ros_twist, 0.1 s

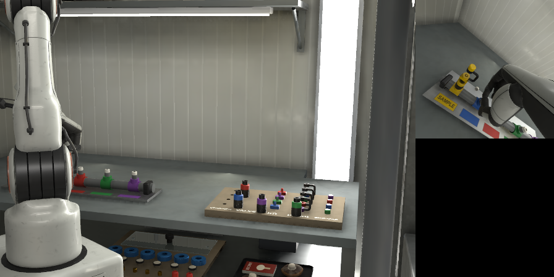R 357 493 68, -1 0 -100, 84 54 -1, 0, tips 24 57 154, 27 74 156, 9 61 101, -14 57 90, -30 56 81. Base. Camera -445 -993 472, 69 70 -19, 71 -70 1

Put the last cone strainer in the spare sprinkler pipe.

twist: {linear: {x: 0.013, y: 0.016, z: 0.006}, angular: {x: 0.11, y: 0.07, z: 0.44}}
gripper: {position: 0.007}
thumb: {thumb_x: -0.001, thumb_y: -0.050, thumb_z: 0.009}
index: {index_x: -0.008, index_y: 0.051, index_z: 0.003}
middle: {middle_x: 0.000, middle_y: 0.003, middle_z: 0.012}
ring: {ring_x: 0.000, ring_y: 0.000, ring_z: 0.000}
little: {little_x: -0.004, little_y: 0.004, little_z: 0.009}
cmd_vel: {linear: {x: 0.000, y: 0.000}, angular: {z: 0.00}}
